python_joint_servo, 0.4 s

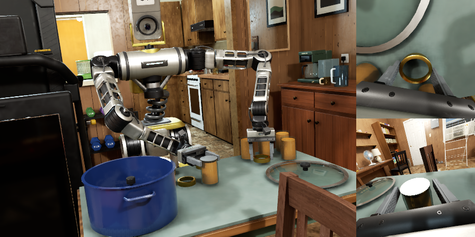R joints 52 -1 -126 82 -37 -87 -58, 421 91 101, 95 30 -6, 31 -95 0, 78. L joints 77 70 -120 103 -107 51 13, 342 366 42, 0 0 -100, -47 -88 0, 70. Torso joints 469. Base. Camera 1526 -345 492, -94 28 -18, 30 95 -9
right.servo_j([0.909, -0.010, -2.191, 1.426, -0.654, -1.526, -1.007])
right.gripper.move(0.078)
left.servo_j([1.352, 1.220, -2.094, 1.806, -1.862, 0.890, 0.223])
left.gripper.move(0.070)
torso.move(0.469)
base.move(0.000, 0.000, 0.000)

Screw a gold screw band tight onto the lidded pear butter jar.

right.servo_j([0.898, -0.002, -2.168, 1.420, -0.571, -1.449, -1.027])
left.servo_j([1.446, 1.156, -2.037, 1.911, -1.786, 1.010, 0.798])
left.gripper.move(0.055)
torso.move(0.467)
